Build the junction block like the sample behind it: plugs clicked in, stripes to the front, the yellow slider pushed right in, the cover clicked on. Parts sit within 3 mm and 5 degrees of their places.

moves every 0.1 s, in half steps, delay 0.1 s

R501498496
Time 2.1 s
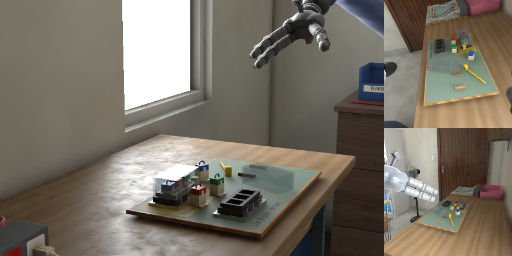C512 R561533622461544419418522552152t500408677i515590678m485590678e690546704

B500500504
B500500515
B500500531
B500500545
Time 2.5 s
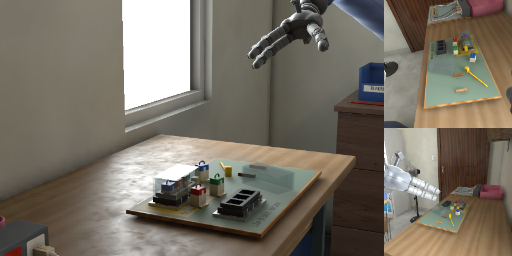C512 R559533617463544418416522550152t500408677i515590678m485590678e687546704

B500500558
R499498497 B500500566
B500500572
B500500574
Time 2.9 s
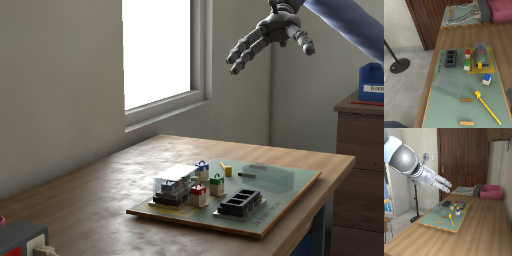C512 R544533591478544413409522535152t500408677i515590678m485590678e659546699

B500500574
B500500567
B500500557
B500500546
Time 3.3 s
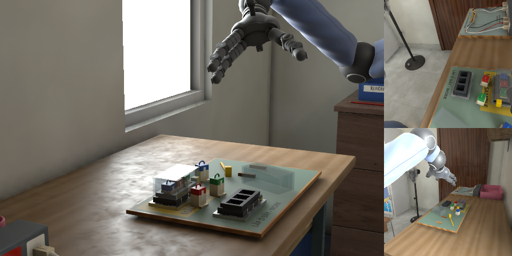C512 R533533557496544410404522516152t500408677i515590678m485590678e623546685

B500500531
B500500516
hold
hold
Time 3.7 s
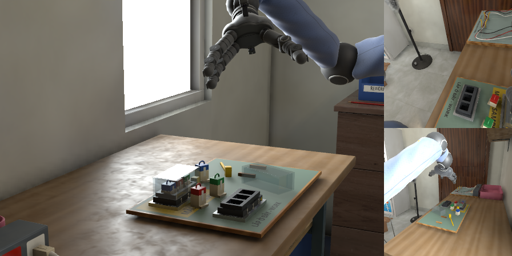C512 R531533543503544410403522508152t500408677i515590678m485590678e608546677

hold
hold
R499500497501498503500t500506500i500494500m500494500
R498502499500498506500t500512500i500488500m500488500
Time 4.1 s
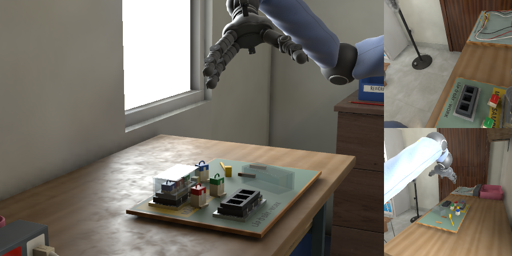C512 R531533543502544410403522508152t500408677i515590678m485590678e608546677

R496506501499496510500m500489500
R494510505499492516500t500510499i500490499m500490499
R490514505499488523500t500507499i500489499m500490499
R487518507500486527500t500507500i500489500m500489500
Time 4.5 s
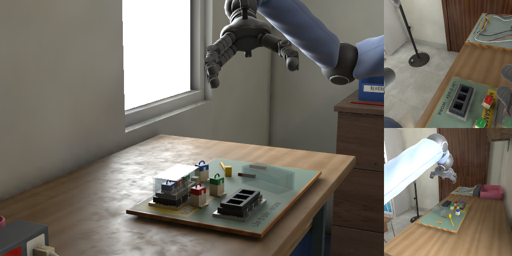C512 R530535545502544410401513504131t500422677i515576678m485576678e608546677

R485522508499486529500t500506500i500488500m500488500
R485522508499486531500t500507500i500487500m500488500
R485522508500484532500t500507500i500488500m500488500
R485522508500484532500t500508500i500488500m500488500
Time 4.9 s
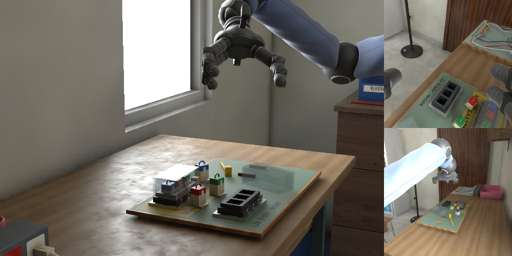C512 R527540547502544410401491493108t500430677i515561678m485562678e609545678

R485520508501486530500t500508500i500488500m500488500
R484522510503486530500t500509500i500488500m500488500
R484520510507482532500t500509500i500488500m500488500
R485518508511482531500t500510500i500490500m500489500
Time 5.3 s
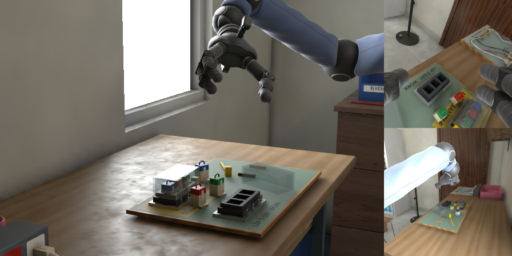C512 R523545549503546411407469481085t500440677i515547678m485548678e609543679

R486518506518480531500t500510500i500495500m500495500
R486520506522480530500t500511500i500496500m500496500e478432495
R484518505526478531500t500512500e480404498
R485518508528476532500t500504500i500496500m500496500e477394495
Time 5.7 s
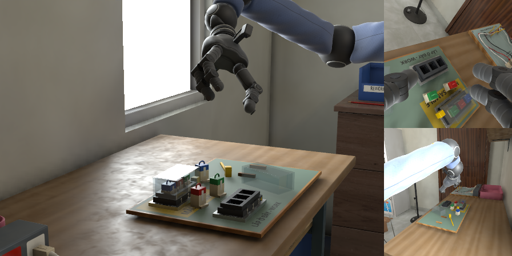C512 R519550551504557418419453464066t500452677i515540678m485540678e606533678

R486516506528474530500t500516497i500485497m500485497e476398484
R486518506529474528500t500502500i500499500m500499500e478394478
R484518505531474527500t500515497i500492498m500492498e474396471
R485518508531472527500t500497501i500508501m500507501e477396467
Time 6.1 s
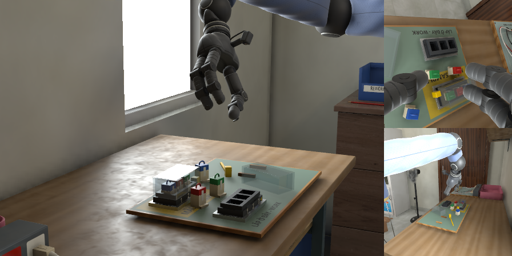C512 R516555554505573432439448440047t500463676i515532677m485533677e601512676

R486518506530470524500t500497501e475400459
R485518508531470522500e475408452
R484518503531468520500i500503501e478398445
R484518503529466520500e478404438
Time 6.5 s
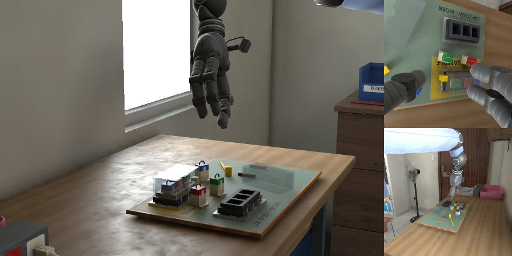C512 R513560556504586450463455419054t500461677i515538678m485537678e596491668

R484516505530466518500
R486520506531466516500
R486522504531464514500e479424422
R486520506531464514500e482418417
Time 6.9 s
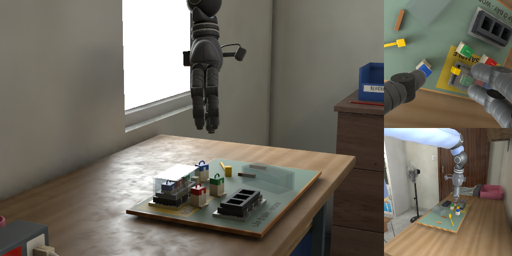C512 R509565558504595470491470405055t500460677i515539678m485538678e591474655

R486516504530464512500e480434416
R488518505529466509500
R488518505525470508500
R491514503521476507500
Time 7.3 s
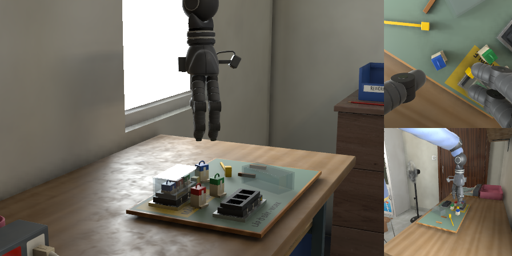C512 R506569560502600490517490402055t500460677i515539678m485538678e587460639

R494506500515484505500
R499502497510490503500
R501500498
hold
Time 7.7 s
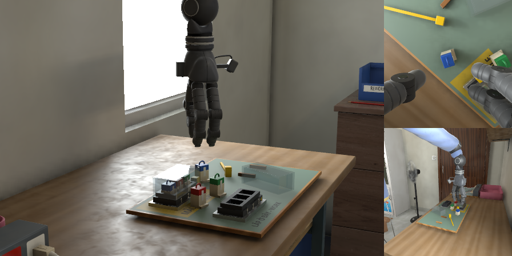C512 R504571561500600499528500404055t500460677i515539678m485538678e585457631

hold
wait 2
R504498495
R504496493
hold
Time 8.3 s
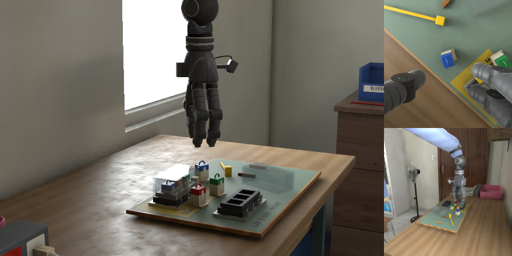C512 R504571561500600500528500404055t500460677i515539678m485538678e585457630

hold
R501498498
hold
R501500498t500509500i500491500m500492501
R501504498t500512500i500488500m500489501
R501512498t500512500i500488500m500488500
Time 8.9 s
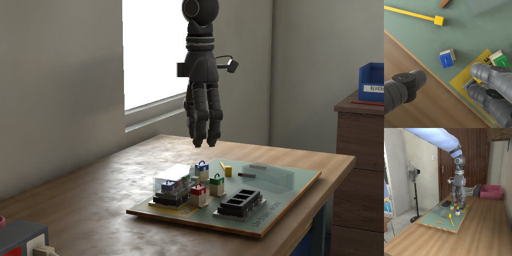C512 R504571560500600500528500404049t500464677i515535678m485535678e585457630

R501520498t500504499i500496499m500496499
R500526500503500499500t500517494i500486496m500486496
R500526500t500503499i500497499m500498499
R500528500t500516495i500488497m500487497
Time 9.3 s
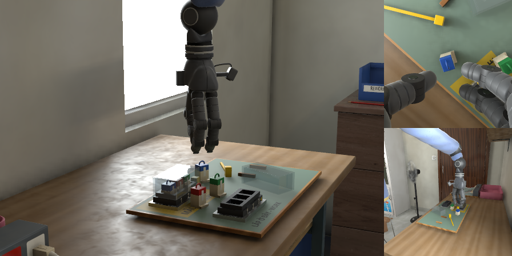C512 R504576561500600500528500404022t500478674i515523676m485523677e584459630

R500528500t500495503i500502502m500502502
R502532501500502500500t500505499i500496499m500495499
R501532498t500492503i500505502m500505502e492522498
R501528498t500495502
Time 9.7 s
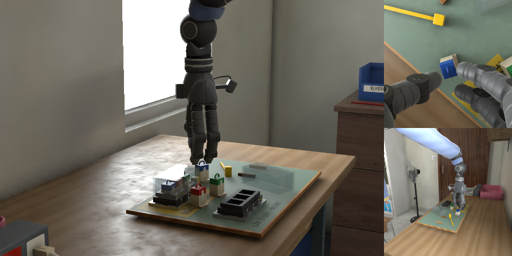C512 R504583561501600501527500404015t500481674i515519676m485519677e582464630

R501518496
R503510499
hold
hold
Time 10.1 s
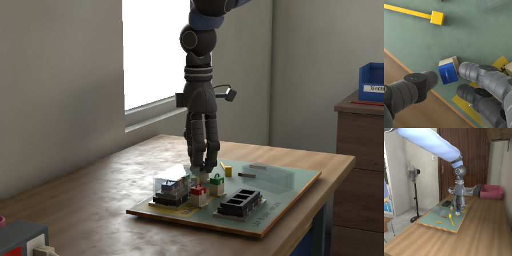C512 R504587561501600501527500404024t500476676i515523678m485523678e581466629

hold
Rt500504500i500497500m500497500
Rt500505500i500496500m500496500
Rm500496500
Rt500505500i500496500m500496500
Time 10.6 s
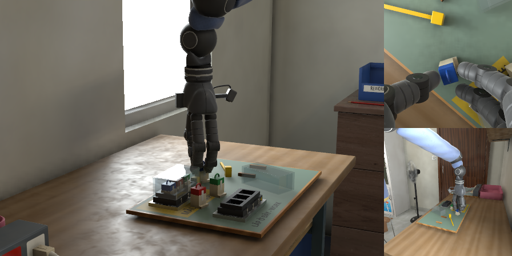C512 R504587561501600500527500404018t500480676i515520678m485520678e581466630

Rt500505500i500496500m500496500
Rt500502500i500499500m500496500
Rt500499500i500501500m500496500
Rm500496500
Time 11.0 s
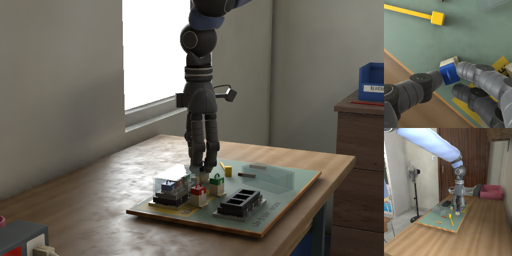C512 R504587561501600500527500404013t500482677i515519678m485516678e581466630

Rm500496500
Rm500496500
Rm500496500
Rm500495500
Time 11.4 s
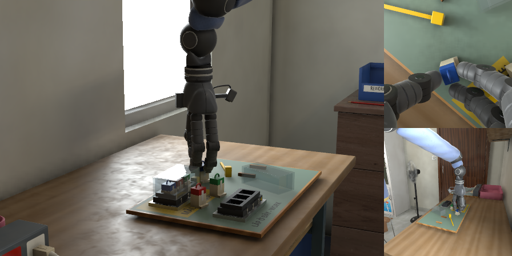C512 R504587561501600500527500404012t500481677i515520678m485512678e581466630

Rt500501500m500499500
Rt500504498i500497499m500499499
Rt500507497i500495498m500498498
Rt500509497i500493498m500496498
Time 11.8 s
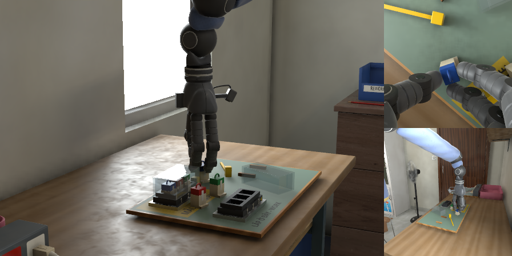C512 R504587561501600500527500404009t500482676i515520678m485509677e581466630

R501496498t500507498
R501490498i500493498
R501482496i500492497
R502468494
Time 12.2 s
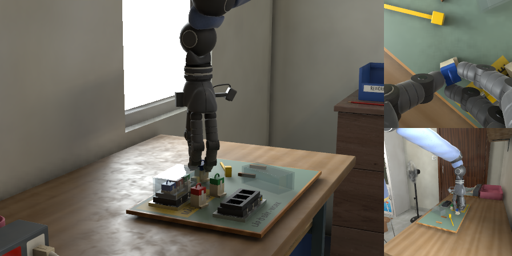C512 R504586561501600500527500404006t500485676i515520678m485506676e581466630

R503454490500498500500
R508446475500494500500
R513450454498488499500
R519462428499484497500e494478454
